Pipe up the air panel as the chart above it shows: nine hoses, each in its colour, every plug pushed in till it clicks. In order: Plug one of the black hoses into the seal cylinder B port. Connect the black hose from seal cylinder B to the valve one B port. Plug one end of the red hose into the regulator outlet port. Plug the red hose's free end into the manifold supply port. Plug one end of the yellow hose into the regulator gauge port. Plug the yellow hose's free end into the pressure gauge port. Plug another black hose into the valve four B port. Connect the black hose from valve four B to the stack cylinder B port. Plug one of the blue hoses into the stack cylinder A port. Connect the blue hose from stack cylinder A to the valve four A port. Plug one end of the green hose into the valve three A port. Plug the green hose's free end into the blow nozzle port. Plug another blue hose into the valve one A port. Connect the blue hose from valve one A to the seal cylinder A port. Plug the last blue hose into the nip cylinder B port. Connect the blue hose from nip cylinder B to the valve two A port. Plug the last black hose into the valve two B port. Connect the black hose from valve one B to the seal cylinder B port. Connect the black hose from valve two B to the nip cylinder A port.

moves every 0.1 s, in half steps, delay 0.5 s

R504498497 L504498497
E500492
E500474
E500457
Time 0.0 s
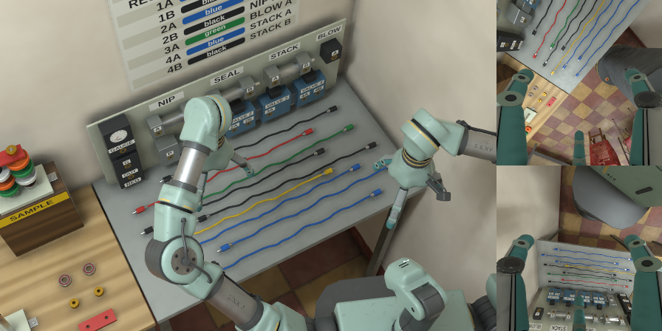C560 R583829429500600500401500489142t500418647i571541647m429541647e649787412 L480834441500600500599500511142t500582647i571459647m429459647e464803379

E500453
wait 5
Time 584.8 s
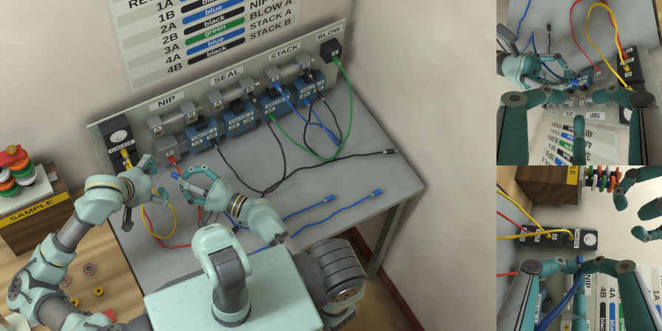C560 R456882468413499550523410538005t500489633i510506634m492505633e550897385 L441864454533576556414549484041t500529632i525486632m476486632e381857380

R539560542477534525500 L491500485511474457500
R531556541471524527500 L488500486511474457500e540560430
R524558540467516527500 L489500485511476457500e546560430
R518556540464510530500 L487500484511476459500e551556435
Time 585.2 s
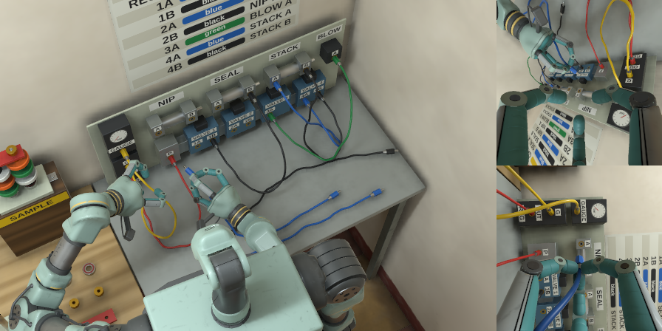C560 R463892475429492570543416534005t500489633i510506634m492505633e549897378 L438864452541564565431569476041t500529632i525486632m476486632e382866369

R515558541462508530500 L489500485509476458500
R509556545461508531500 L490500487509474458500
R503556551465508531500 L490500487509474456500
R493552558473508530500 L491500485511474457500
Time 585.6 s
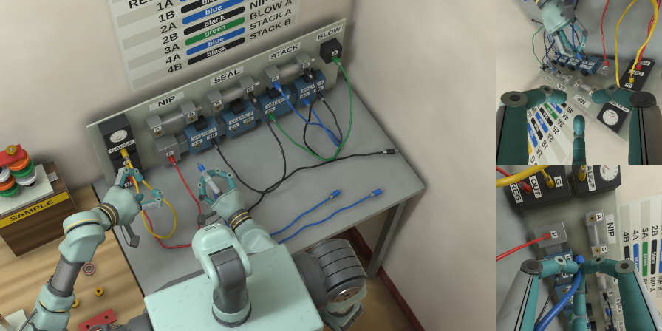C560 R470902483444494583560428535005t500489633i510506634m492505633e553896385 L437864450545550574453584472041t500529632i525486632m476486632e385875357

R485548563479508524500 L489500485511474457500
R480538563486508518500 L491500485511474459500e586542449
R477528560492508514500 L491500485511474459500e590538455
R480518548496506509500 L491498485511474459500e595534459
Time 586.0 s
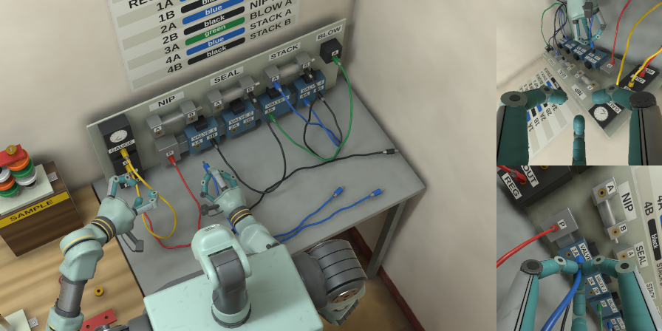C560 R472912490448502586572447545005t500489633i510506634m492505633e551896389 L435863448544535583478593472041t500529632i525486632m476486632e393883346

R485510535 L491498485511474457500e594528461
R492504520 L491498485511476459500e594522466
L491500485510476461500
L492500488507480466500
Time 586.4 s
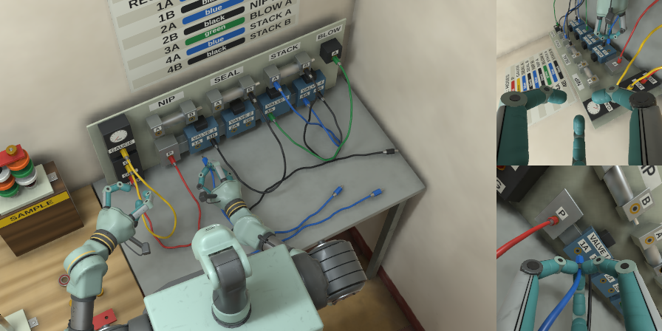C560 R470919499451505587580462547005t500489633i510506634m492505633e547893401 L433863447539522589501597476041t500529632i525486632m476486632e405891337

L495500491507484473500
R501496498 L498498495503490482500
L497498497502494490500
L499498497
